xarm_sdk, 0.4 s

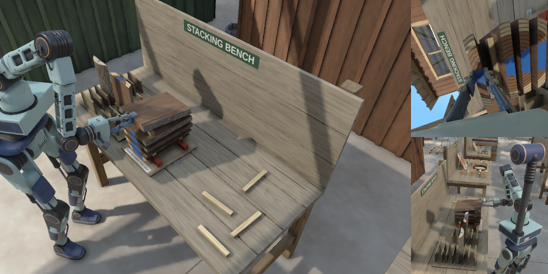R 500 46 250, 61 77 -17, -10 -13 -99, 23. Base. Camera 966 -941 1144, -11 72 -69, 99 16 1
arm.set_servo_cartesian([500.2, 45.9, 250.4, -99.7, 0.0, -38.4])
arm.set_gripper_position(144)
base.move(0.0, 0.0, 0.0)

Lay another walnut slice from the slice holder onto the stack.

arm.set_servo_cartesian([496.0, 41.4, 217.1, -91.8, 0.1, -38.3])
arm.set_gripper_position(0)
base.move(0.0, -0.3, 0.0)
